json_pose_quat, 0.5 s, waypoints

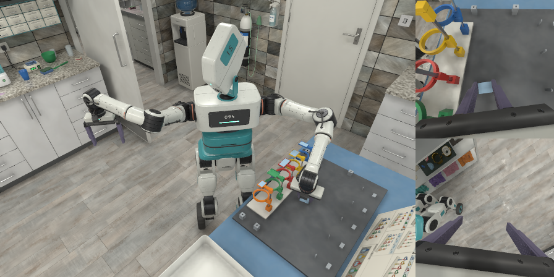R 171 -604 234, 0 0 -100, 0 -100 0, 128. L 464 317 31, -34 25 -91, 59 81 0, 40. Base. Camera 1226 -157 1079, -77 3 -64, 8 100 -5
{"right": {"position": [0.171, -0.604, 0.234], "rotation": [0.000, 1.000, 0.000, 0.000], "gripper": 0.128}, "left": {"position": [0.464, 0.317, 0.031], "rotation": [0.207, -0.300, -0.929, -0.068], "gripper": 0.040}, "base": [0.000, 0.000, 0.000]}

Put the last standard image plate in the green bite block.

{"left": {"position": [0.462, 0.308, 0.127], "rotation": [0.199, -0.319, -0.925, -0.063], "gripper": 0.030}}
